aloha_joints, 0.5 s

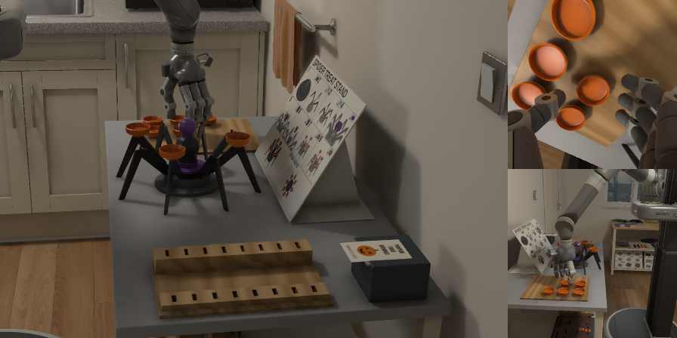R joints -54 67 -27 87 33 42 53, 547 335 64, 0 0 -100, 52 -86 0, 77, tips 0 -52 176, 30 49 178, 0 49 178, -30 49 178. Torso joints 919. Base. Camera 263 -1825 781, 20 91 -37, 98 -21 3
[-0.936, 1.176, -0.465, 1.522, 0.578, 0.736, 0.920, 0.51, 0.000, -0.052, 0.176, 0.030, 0.049, 0.178, 0.000, 0.049, 0.178, -0.030, 0.049, 0.178, 0.919, 0.000, 0.000, 0.000]

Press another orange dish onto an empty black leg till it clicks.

[-0.919, 1.230, -0.443, 1.489, 0.600, 0.703, 0.922, 0.40, 0.000, -0.043, 0.176, 0.030, 0.040, 0.178, 0.000, 0.040, 0.178, -0.030, 0.040, 0.178, 0.919, 0.000, 0.000, 0.000]
